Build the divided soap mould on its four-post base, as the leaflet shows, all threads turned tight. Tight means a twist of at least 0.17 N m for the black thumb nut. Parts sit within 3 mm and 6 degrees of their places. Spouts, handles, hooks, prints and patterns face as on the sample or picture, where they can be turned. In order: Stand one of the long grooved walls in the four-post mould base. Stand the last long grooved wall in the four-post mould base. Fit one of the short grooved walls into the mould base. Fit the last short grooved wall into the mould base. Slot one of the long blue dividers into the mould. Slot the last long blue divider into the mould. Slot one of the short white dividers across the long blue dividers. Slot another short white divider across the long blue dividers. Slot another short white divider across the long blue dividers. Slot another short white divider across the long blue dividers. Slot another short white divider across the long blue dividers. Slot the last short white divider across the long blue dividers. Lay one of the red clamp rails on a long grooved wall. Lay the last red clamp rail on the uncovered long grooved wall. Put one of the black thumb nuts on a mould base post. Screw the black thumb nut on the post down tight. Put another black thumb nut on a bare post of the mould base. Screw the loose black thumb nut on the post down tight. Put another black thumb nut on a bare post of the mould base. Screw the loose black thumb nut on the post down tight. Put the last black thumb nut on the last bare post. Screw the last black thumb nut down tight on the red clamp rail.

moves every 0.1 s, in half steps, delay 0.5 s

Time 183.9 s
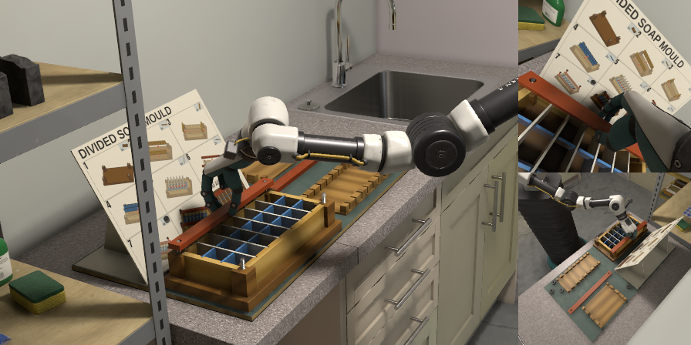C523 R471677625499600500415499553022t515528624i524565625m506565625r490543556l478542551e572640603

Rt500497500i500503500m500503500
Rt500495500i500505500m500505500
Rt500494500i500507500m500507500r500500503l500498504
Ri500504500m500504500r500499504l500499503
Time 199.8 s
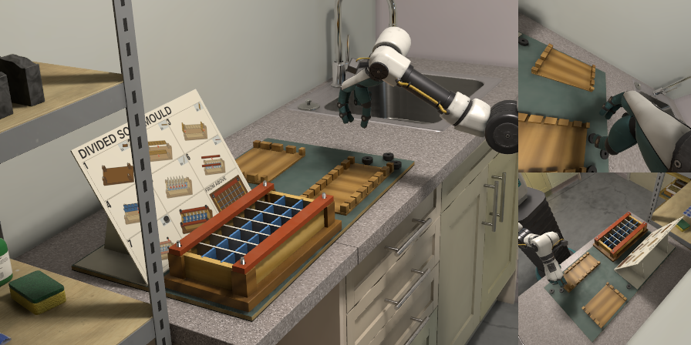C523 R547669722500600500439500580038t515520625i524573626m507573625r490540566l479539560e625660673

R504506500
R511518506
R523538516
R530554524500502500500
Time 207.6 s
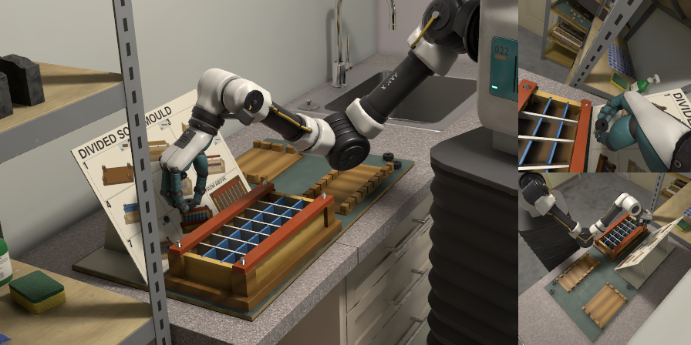C523 R456665608500600500422500438018t515530624i524562626m506563625r490543556l478542551e533657655

hold
hold
hold
R500498500500494500500
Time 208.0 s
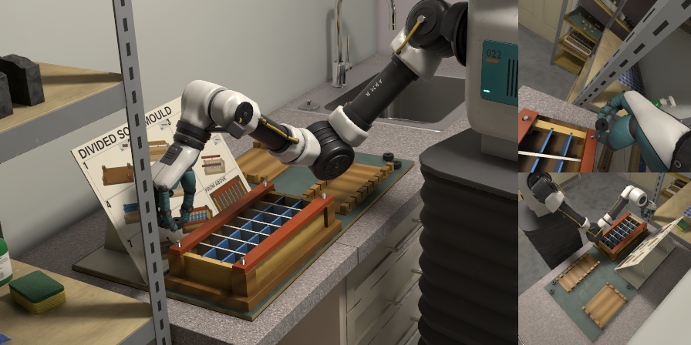C523 R452665587500600500429500429018t515530624i524562626m506563625r490543556l478542551e524657645

R501500502500486500500
R502500505500476500500
R502502505500468500500
R502502505500464500500
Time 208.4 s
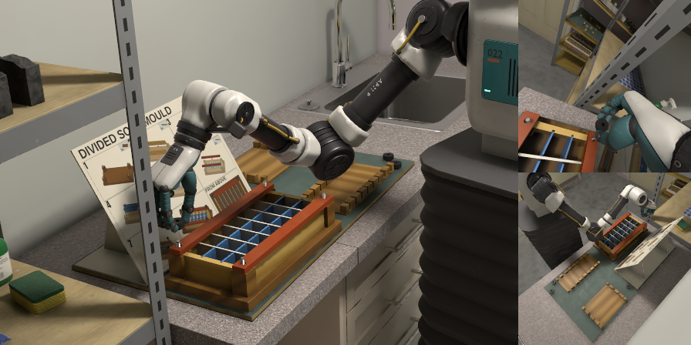C523 R452664587500600500430500429018t515530624i524562626m506563625r490543556l478542551e524657644

R502502505500462500500
R501502506500462500500
R501502506498462501500
R501504506498462501500
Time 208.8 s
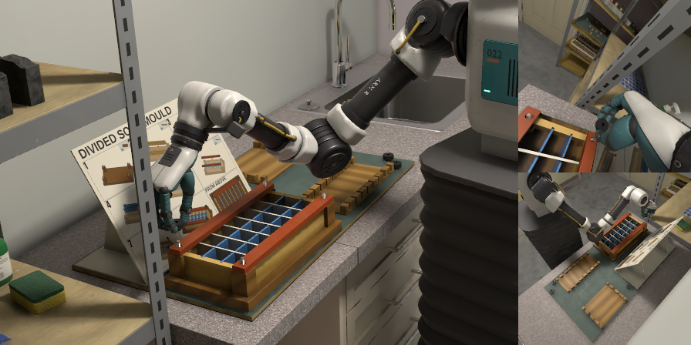C523 R452665587500600500436500423018t515530624i524562626m506563625r490543556l478542551e523655647

R502504505500462500500
R502502505500462500500
R502502505500462500500
R501500506500462500500
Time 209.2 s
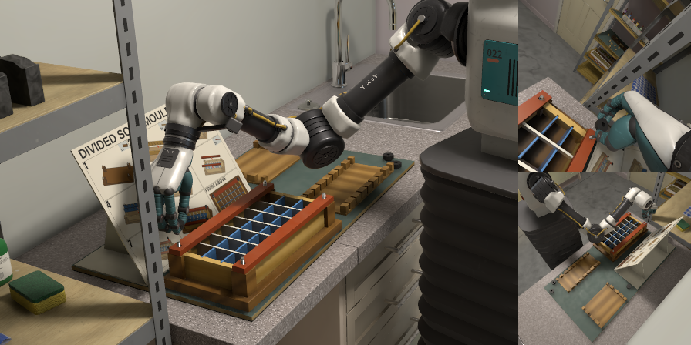C523 R452666588500600500459500409018t515530624i524562626m506563625r490543556l478542551e520652651

R502502505500464500500
R502500504500462500500
R502500504500462500500
R502498504500462500500
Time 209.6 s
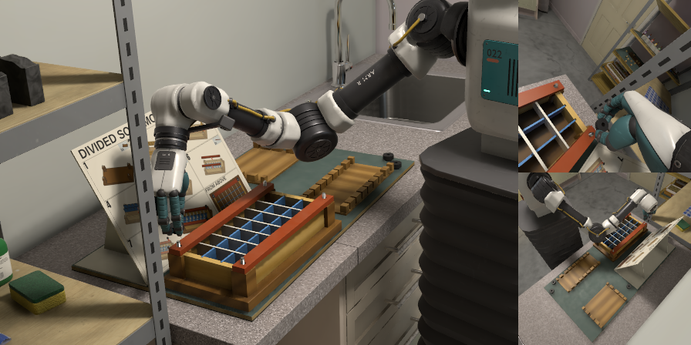C523 R451668589500600500481500402018t515530624i524562626m506563625r490543556l478542551e517648651

R502500505502464499500
R502500505502464499500
R502498504500464500500
R503498503500466500500
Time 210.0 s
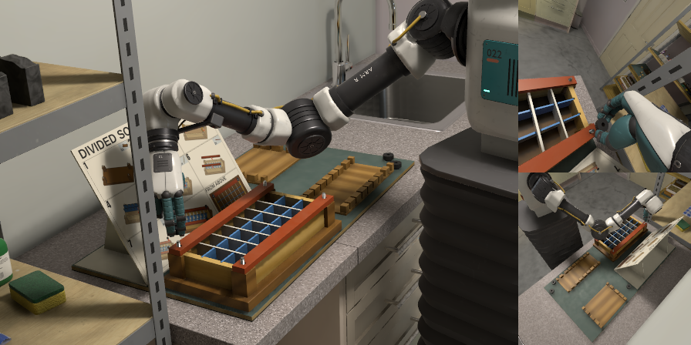C523 R451669591500600500511500401018t515530624i524562626m506563625r490543556l478542551e513645647

R505500502500470500500
R505506502501480502500
R503510501
hold
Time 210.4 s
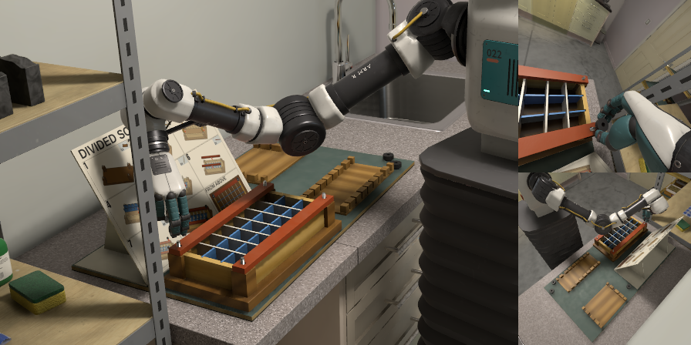C523 R451670591501600500536500407018t515530624i524562626m506563625r490543556l478542551e510640640

R504500500
R504496500500500500500
hold
hold
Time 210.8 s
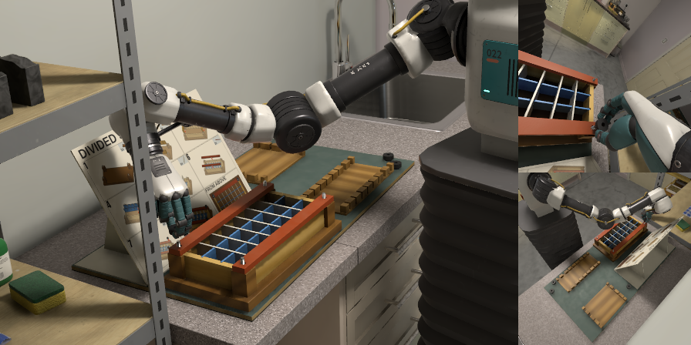C523 R451671592500600500555500416018t515530624i524562626m506563625r490543556l478542551e508636634

hold
hold
hold
hold
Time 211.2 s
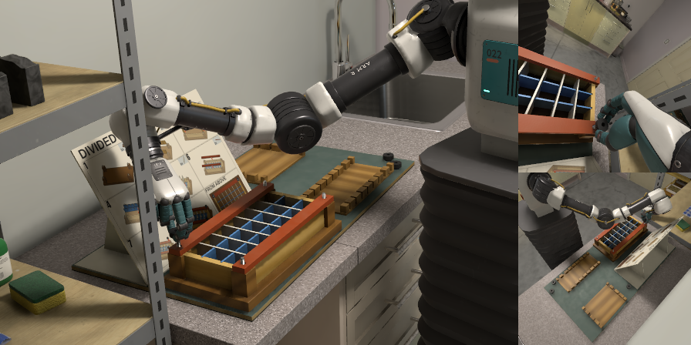C523 R451672592500600500555500417018t515530624i524562626m506563625r490543556l478542551e508637634

hold
R507502501
R508506503
R508508503
R505506502
R504504500
R504500498t502515496i498490497
R502500499
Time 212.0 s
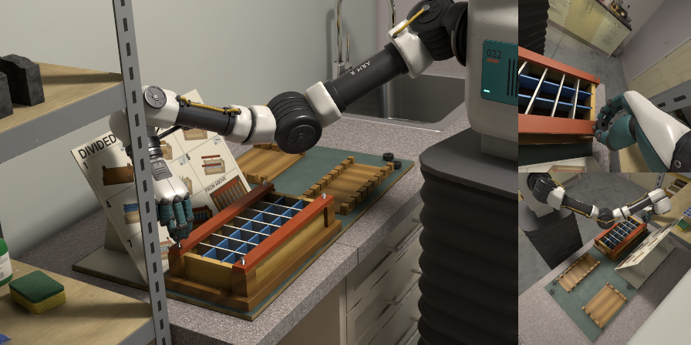C523 R451672592500600500555500417018t515530624i524562626m506563625r490543556l478542551e509637634

hold
R503500501
R504502500
hold
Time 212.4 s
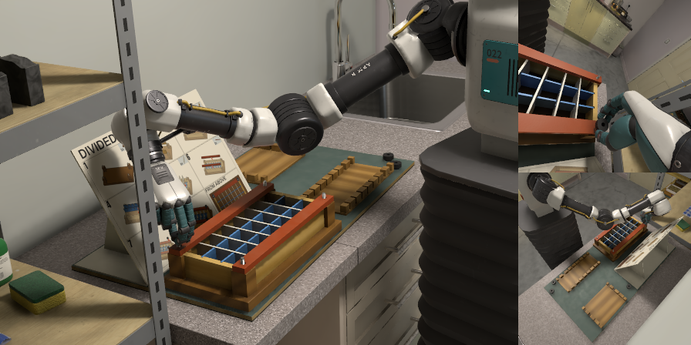C523 R451674592500600500555500417018t515530624i524562626m506563625r490543556l478542551e509638634

hold
Rt503517495
hold
hold
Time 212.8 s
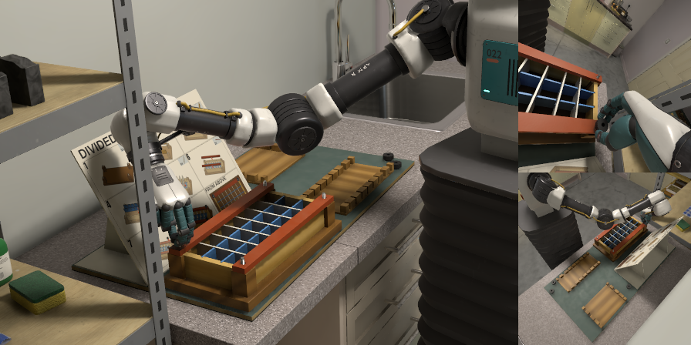C523 R451675592500600500555500417018t515529624i524562626m506563625r490543556l478542551e509638634

R504498500500514500500t502513497i498491497m500495498
R503498501500532500500t502511498i498492498m500496499
R503498503501564502500t502510498i498493498
R503498503501590502500t502508498i498494498m500497499
R505498502500604500500t501507498m500497499r500500501
R504498500500608500500t502506499i499494499l501499501
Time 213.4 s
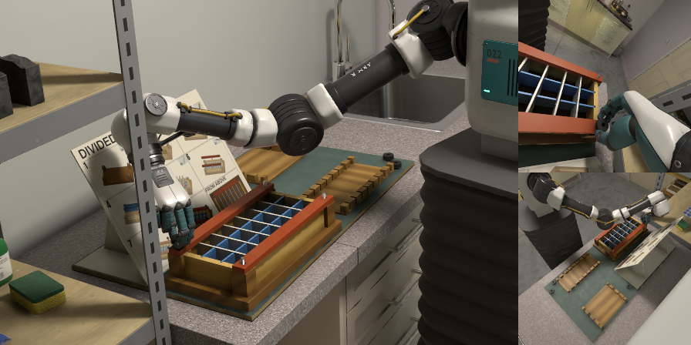C523 R451676592500600500555500417018t515529624i524562626m506563625r490543556l478542551e509638634

R504498500500608500500m500497499r500499502l501499502
R504498498498608501500t502505499i499494498
R505498498498610501500r500499502l500499502
R504498498501612502500
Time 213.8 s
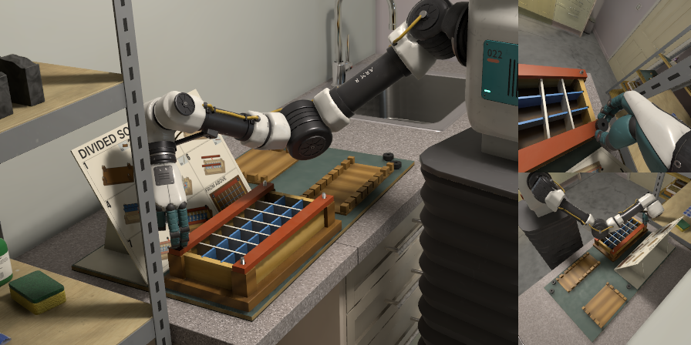C523 R451676592500600501510501401019t515529625i524563626m507564626r490543556l478542551e514645646

R504498500503612501500
R504498498502616499500i499495499r500500501
R504498498500604500500t501505499
R506498499501592502500
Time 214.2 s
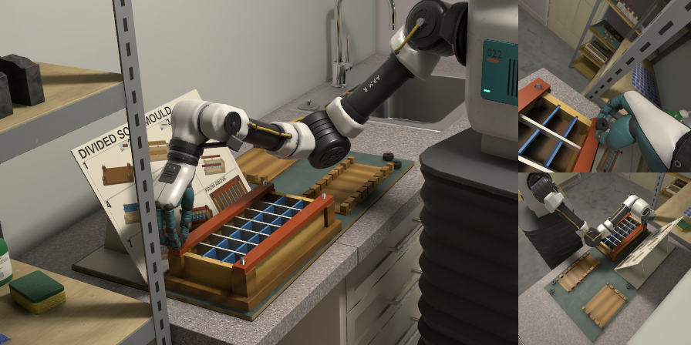C523 R451676592500600500440500420019t515529625i524562626m507564626r490542558l479541553e524655655

R504496500503554501500t501502500i500498500m500499500
R503496501502514499500t501500500i500501500m500501500r500500499
R503496501502472499500t500497500i500503500m500503500
R503496501500446500500t501496500i500505500m500505500
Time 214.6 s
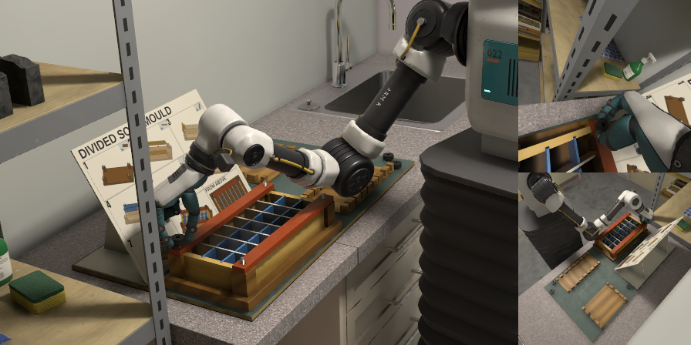C523 R451676592501600500403501476019t515529625i524563626m507564625r490541559l478540554e533664638

R502496499500420500500t500494500i499507500m500506500r500500502l500500502
R502496499500402500500t500497500m500503500
R504496498500392500500i499502499
R504494498498386501500r500500502l500500502
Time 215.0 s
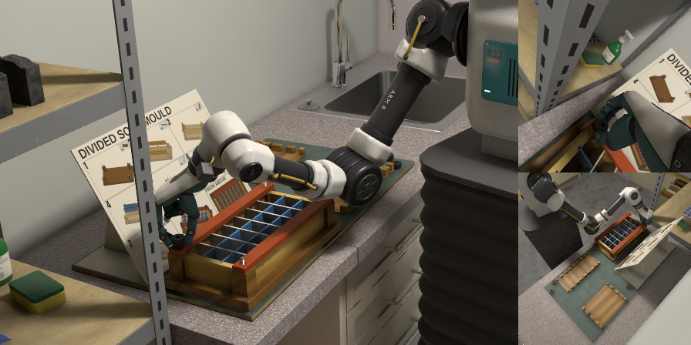C523 R451676592500600500401500514021t515528625i525563626m507565626r490541559l478540554e536664627

R504494498497388499500t500501500
R504494498497390499500r500500502
R503494497497390499500r500500502l500500502
R503494497497392499500
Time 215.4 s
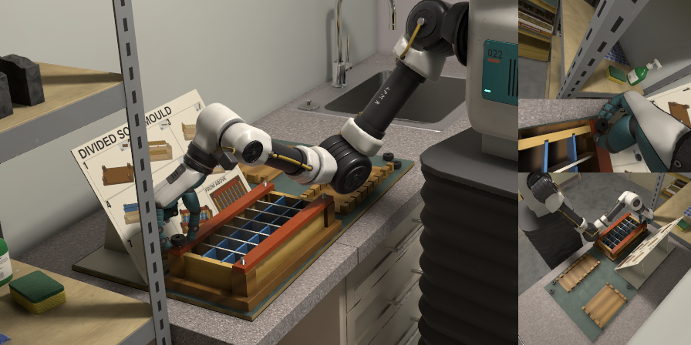C523 R451676592500600501410501457032t515523625i524570626m507570626r490541561l478540556e532663641

R503494497497396499500t500507500i500496500m500494500r500499503l501499502
R504494498497408499500
R504494498500426500500i500496500m500494499
R504494498500458500500t499501499i500495500m500494499
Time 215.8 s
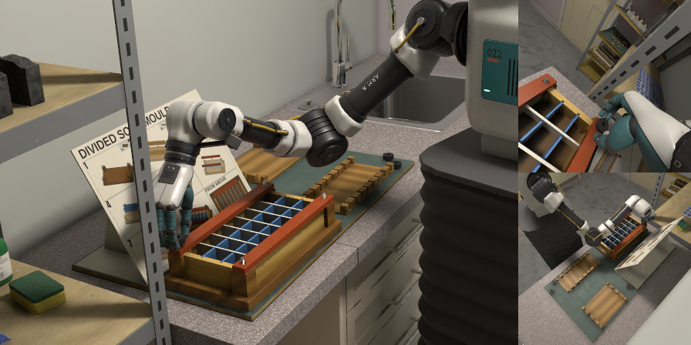C523 R451676592500600501466501406031t515524625i523570625m507570626r490541563l478540557e522654655

R504496498501484502500m500494500
Ri500495500m500498500
Ri500495500m500501500
Ri500495500
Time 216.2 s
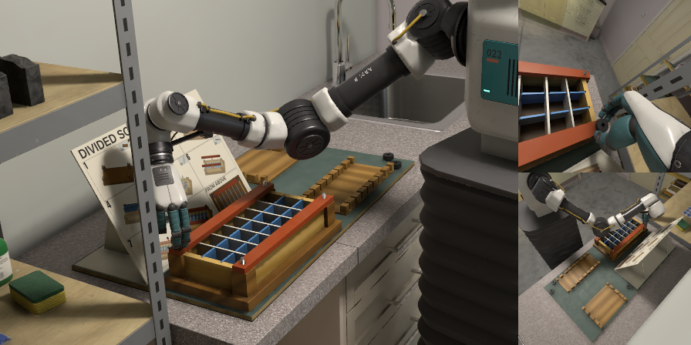C523 R451676592501600500533500406023t516527625i523566625m507565626r490540566l479539560e513644644

Rt499506499i500499499m500496499r500500499
R503496501500500500500t499507499r500500497l500500498
R501496502i499499499
Rr500500497l500500497
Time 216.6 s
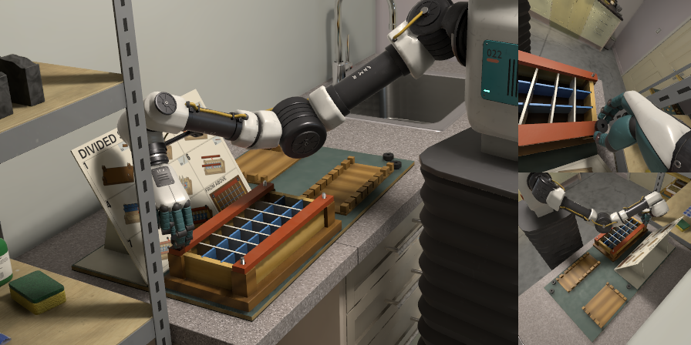C523 R451675592500600500545500410021t516526625i524562625m507562626r490540566l479539560e511641638

Rr500500498
hold
Ri500497499r500501498l500501498
hold
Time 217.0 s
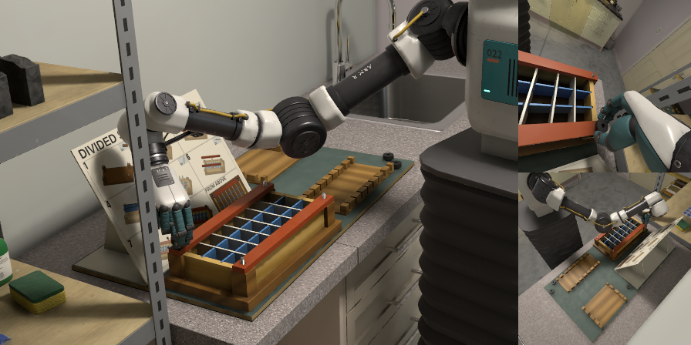C523 R451676592500600500544500410020t516526625i524561625m507562626r490540565l479539559e511641638

R502496499500520500500
R502496499500552500500
R501496502501580502500
R501496502501598502500
R503498501500606500500
R503498501500610500500
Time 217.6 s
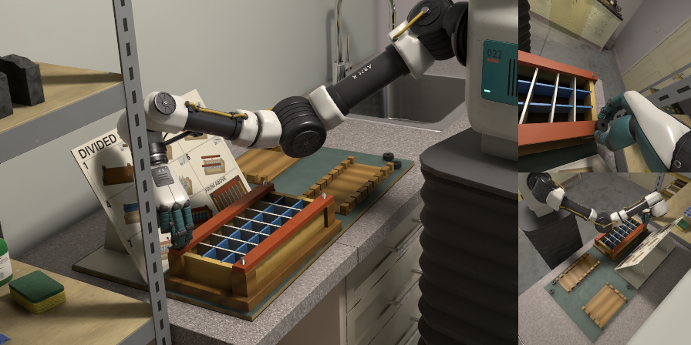C523 R451675592500600500544500410020t516527625i524562625m507562626r490541561l478540555e511641638

R502496499500612500500t500504499m499495498
R502496499501612502500
R503498501501610502500
R501496502501614502500
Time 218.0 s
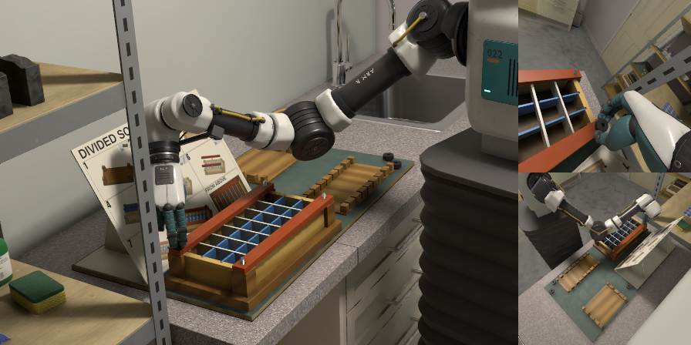C523 R451675592500600501498501400020t516527625i524562625m507563626r490541561l478540555e517648651

R501496502501614502500
R503496503503602501500
R503496503503584501500t501504499i499498500m500497499
Rt500501500i500499500m500499500
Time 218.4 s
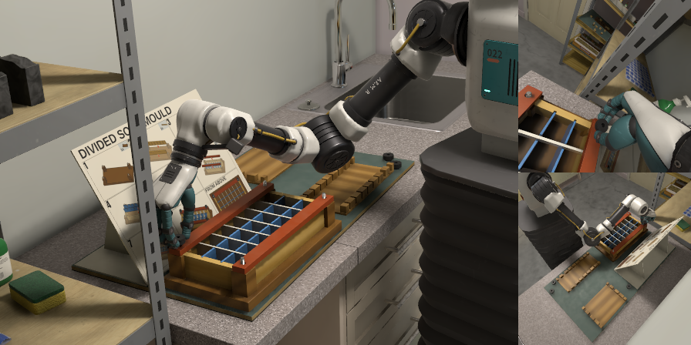C523 R451676592501600500430501429020t516527625i524562625m507562626r490541561l478540555e527658652

R503496503503500501500t500499500i500501500m500501500
R503496503502462499500t500497500i500504500m500503500
R503496501500438500500t500495500i500505500m500505500
R502496499500414500500t499495500i500507500m500507500r500500502l500500502
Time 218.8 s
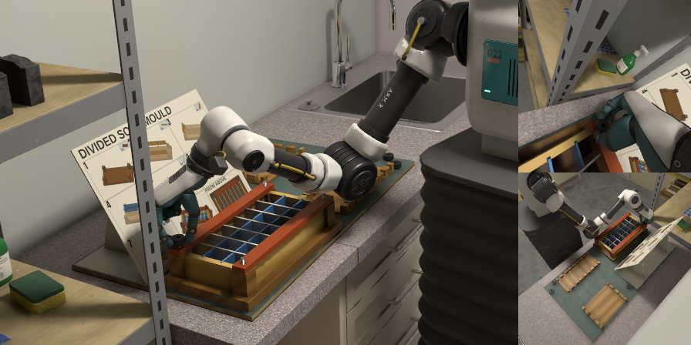C523 R451676592500600499400500498020t516527625i524561625m506562626r490541561l478540555e535664632

R502496499500396500500t499499500i500505500l501499503
R504496498500388500500t499501500
R504496498497386499500t499502500m500500499r500500502l500499502
R504494498497386499500l500500502
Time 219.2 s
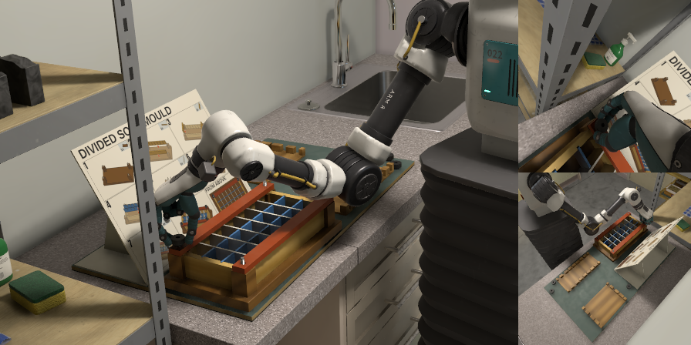C523 R451676592500600500400500507023t516525625i524563625m506564626r490541561l478540555e535664629

R504494498497388499500r499500502
R503494497497388499500
R501494497497392499500r500500502
R503492497497398499500t500507499i500494500m500496500r500499501
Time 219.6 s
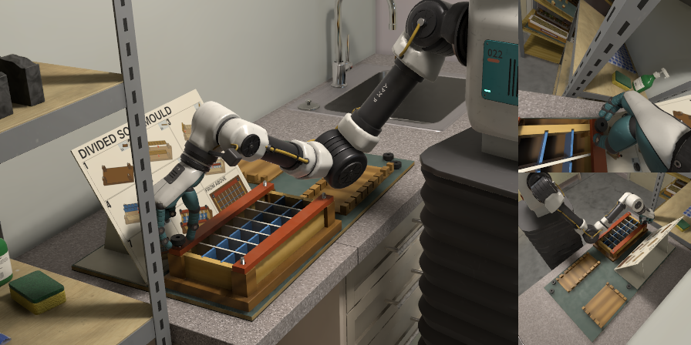C523 R451676593500600501412501453033t515522625i524570625m507570626r491541562l479539557e529661648

R504494498498410501500
R504494498498436501500i500494500m500496501
R504494500498468501500t500499500i500494500m500495500
R504494500500490500500i500494500m500495500
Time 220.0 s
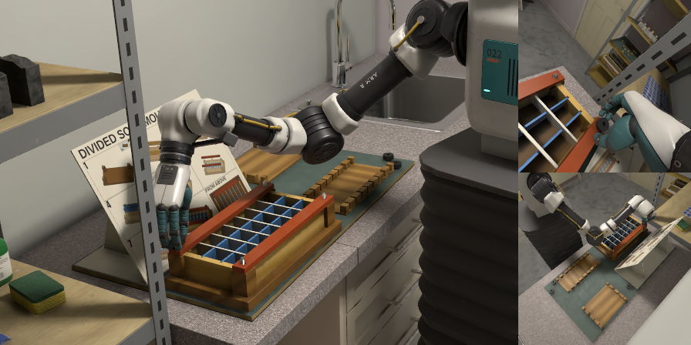C523 R451676592501600502480502402031t515523625i524570626m506569625r490541565l479539559e519650653

R503496501i500494500m500494500
Rt500504499i499498499m500499499
R503496501501504502500t500507499i499498499m500499499r500500498l500500498
R501498502501530502500r500500497
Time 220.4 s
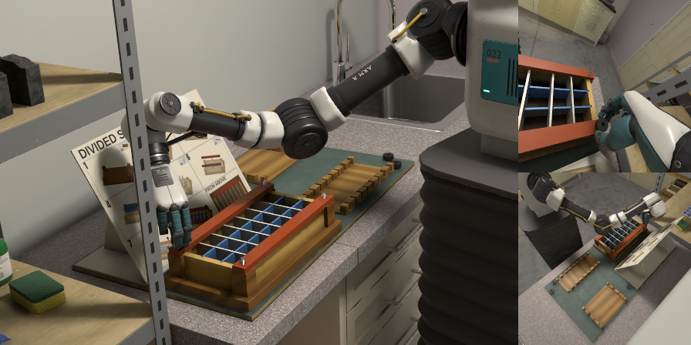C523 R451676592500600500540500408022t515528624i524565626m506566625r490540566l479539559e511642639

R501496502500560500500t500505499l500500497
R503496501500586500500i499497499r500501498
R503498501500602500500m500497499r500501498l501501498
R503498501501608502500
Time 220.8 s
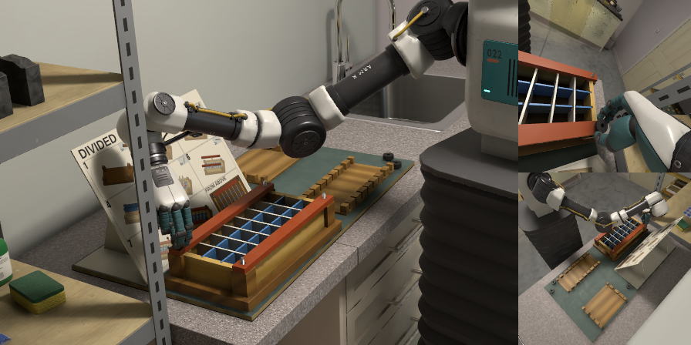C523 R451675592501600500544500410020t516526625i524561626m507562626r490540566l479539559e510641638

R502496499499610503500
R502496499499608503500
R502498499500612500500
R502498499500612500500
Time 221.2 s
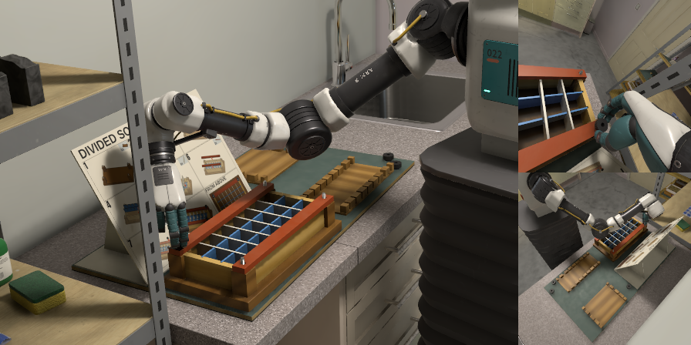C523 R451676592501600501510501401020t516528624i524562626m507564626r490540563l478539556e515646648

R503496501501614502500
R503496501503610501500
R503496501502600499500
R503496501502574499500t500502499i500498499m500498499
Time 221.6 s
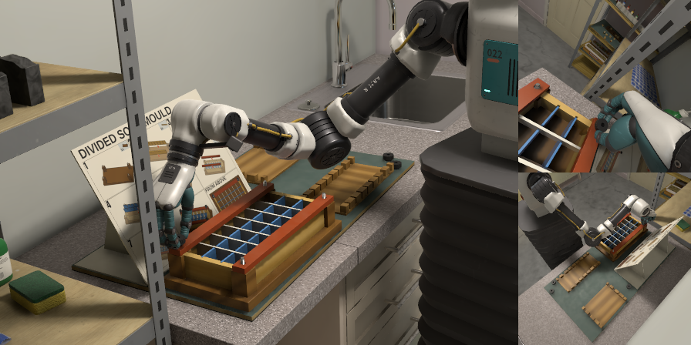C523 R451676592500600500440500420020t515528624i524562626m507564626r490541561l479540555e525656654

R503496501503532501500t500501500i500499500m500499500
R503496501503488501500t500498500i500502500m500502500
R503496501502454499500t501496500i500504500m500504500
R503496501500430500500t500495500i500509500m500507500r500500501l500500501
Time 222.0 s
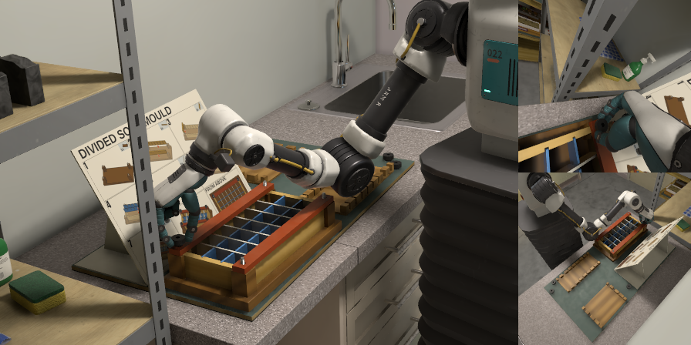C523 R451676592500600499401500485020t515528624i524562626m507563626r490541561l479540555e534664636

R503498501500408500500i500507500m500505500r500500502l500500502
R504496498500394500500t499500500i500504500l500499503
R504496498499386498500t500502500r500500502
R504496498497386499500t500502500r500500502l500499502
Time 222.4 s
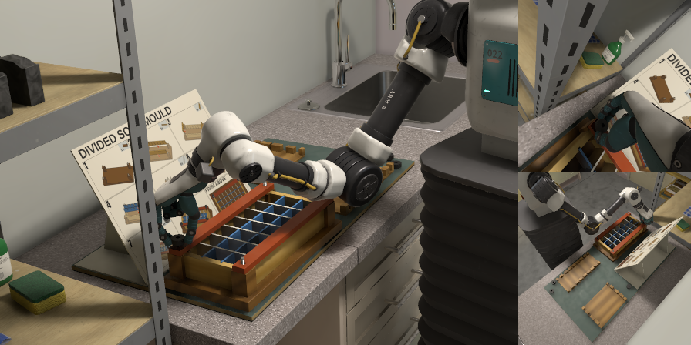C523 R451676592500600500401500513022t515526624i524562626m507564626r490541561l479540555e536664628

R504496498497388499500r500500502
R503494497497390499500i500499500
R503494497497392499500r500499501
R503494497497390499500t500502500i500496500m499497500
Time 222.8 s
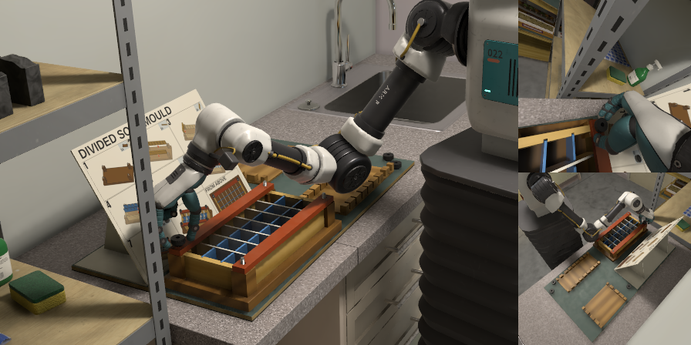C523 R451676592500600501410501456033t515522624i524570626m507570626r490541563l479540557e531662644

R504494498497402499500t500505500i500494500m499494500
R504494498498416501500i500494500
R504494498500446500500t500504500i500493500m500494500
R504494500500474500500t500499500i500498500m500494500
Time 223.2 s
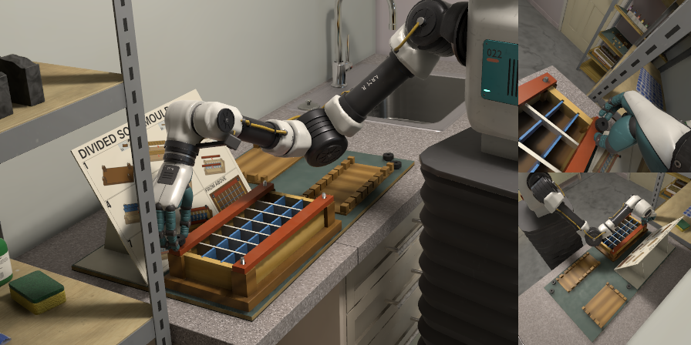C523 R451676592500600501467502406031t515524624i524570626m507570626r490541565l478539559e521652655

Rm500494500
Rm500494500
Rt500506499i499494499m500498499
R503496501501510502500m500498498r500501498l501501498
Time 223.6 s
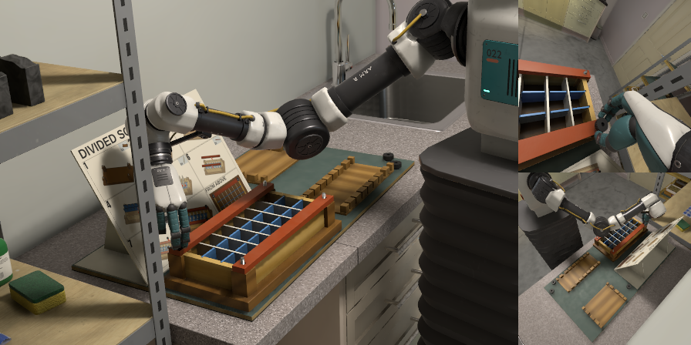C523 R451676592500600500534500406022t515527624i524565626m506565626r490540566l478539559e512643641

R503498501501540502500r500500497
R503498503500570500500r500500497l501500497
R503496503500592500500r500500497l500500498
R503496501500604500500t502505499
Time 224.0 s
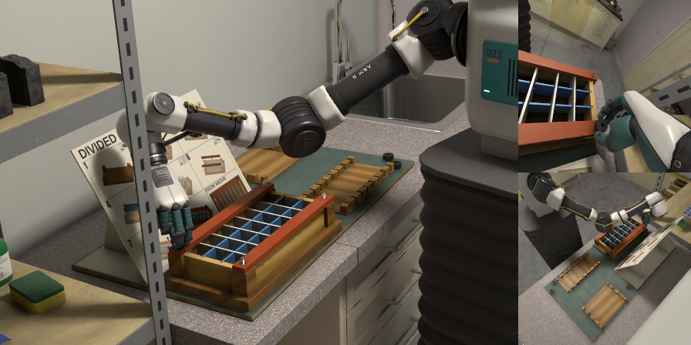C523 R451676592501600500545500411021t515526625i524563626m506561627r490540566l478539559e510640638

R503498501500608500500m500496498r500501498l500501499
R503498501500610500500
R503498501501610502500
R504496500501612502500
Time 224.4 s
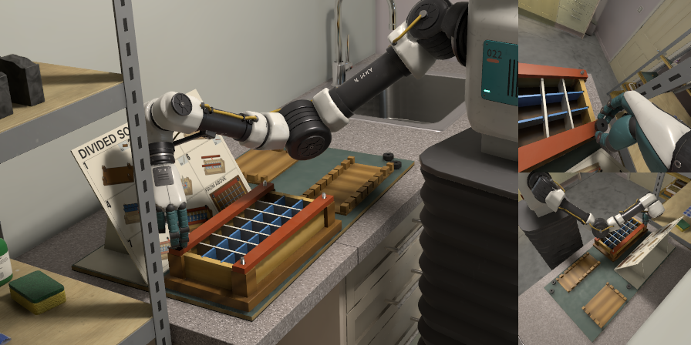C523 R451676592500600500522500402019t514527624i524562626m506561626r490540563l479540557e514645645

R504496500501614502500
R504498500501614502500
R504496500501608502500
R504496500503596501500m500498499
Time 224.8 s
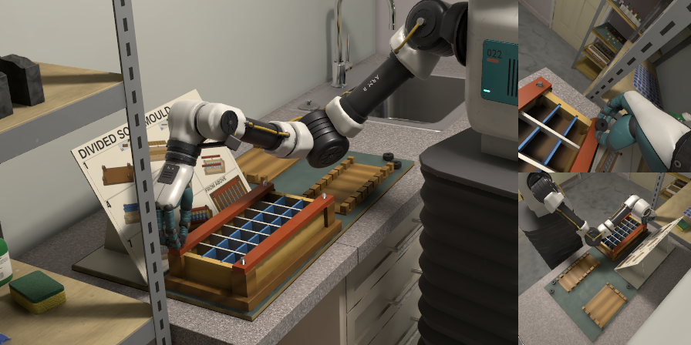C523 R451676592501600500443501418019t514528624i524562626m506562625r490541561l479540555e523654655

R504496498503562501500t501502500i500498500m500499500
R504496498502518499500t500499500i500501500m500501500
R504496500500476500500t500498500i500503500m500502500
R503496501500448500500t501496500i500505500m500504500
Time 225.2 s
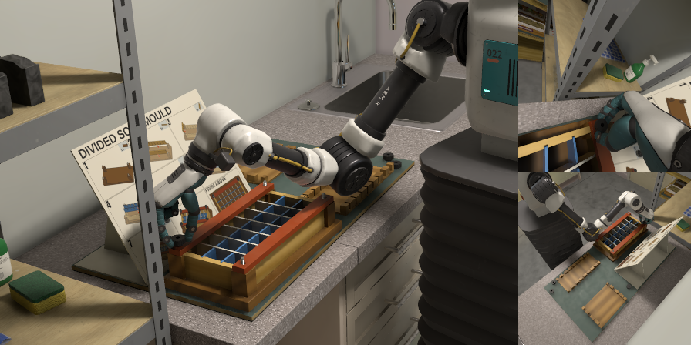C523 R451676592500600499402500482019t515528624i524562626m506561625r490541561l479540555e533664640

R502496499500424500500t501494500i500509499m500508500r500500502l500500501
R504496498500404500500t501498500i499507499l500499502
R504496498500392500500i499503499m500504500l500498503
R504496498498386501500t500502500i500499500r500500502
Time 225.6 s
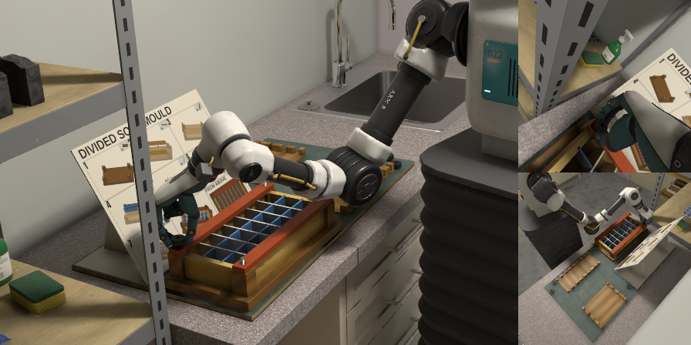C523 R451676592500600500401500516021t514527625i524563627m506562626r490541561l479540555e536664627

R504496498497386499500l500500502
R504496498497388499500i500499500r500500502
R501494497497390499500r500500502
R501494497497392499500l501500501
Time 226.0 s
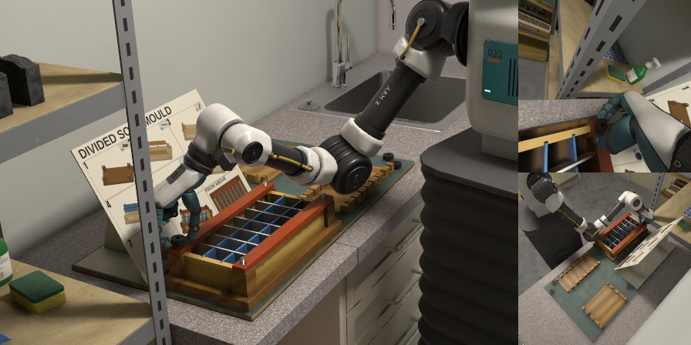C523 R451676592501600501405501468033t515522625i524571626m506569626r490541562l479540556e532663641

R504494498497394499500t500506500i500494500m500494500
R505496498498406501500
R504496498500422500500t500506500i500494500m500494500
R504494498500456500500t499500500i500494500m500494500
